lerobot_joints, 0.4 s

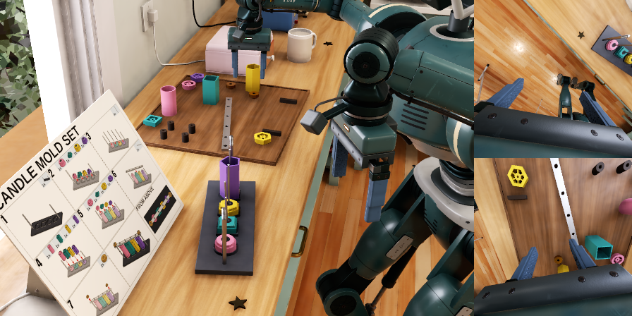R joints 100 96 -89 114 -86 101 -52, 323 -468 131, 0 1 -100, 94 -35 0, 62. L joints 149 63 -124 104 -61 103 -143, 380 336 284, 0 0 -100, 0 -100 0, 110. Torso joints 368. Base. Camera 733 1017 786, -21 -83 -51, -97 24 0
{"right_j1.pos": 100.2, "right_j2.pos": 96.3, "right_j3.pos": -88.8, "right_j4.pos": 113.5, "right_j5.pos": -86.0, "right_j6.pos": 100.7, "right_j7.pos": -51.7, "right_grip.pos": 56, "left_j1.pos": 149.5, "left_j2.pos": 62.8, "left_j3.pos": -124.5, "left_j4.pos": 104.4, "left_j5.pos": -61.2, "left_j6.pos": 103.5, "left_j7.pos": -142.8, "left_grip.pos": 100, "t1.pos": 368.1, "forward.pos": 0.0, "left.pos": 0.0, "turn_left.pos": 0.0}

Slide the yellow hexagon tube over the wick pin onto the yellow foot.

{"right_j1.pos": 102.9, "right_j2.pos": 104.8, "right_j3.pos": -90.1, "right_j4.pos": 100.7, "right_j5.pos": -90.8, "right_j6.pos": 102.7, "right_j7.pos": -72.3, "right_grip.pos": 58, "left_j1.pos": 149.1, "left_j2.pos": 62.8, "left_j3.pos": -124.0, "left_j4.pos": 104.4, "left_j5.pos": -61.3, "left_j6.pos": 103.7, "left_j7.pos": -142.7, "left_grip.pos": 100, "t1.pos": 368.1, "forward.pos": 0.0, "left.pos": 0.0, "turn_left.pos": 0.0}
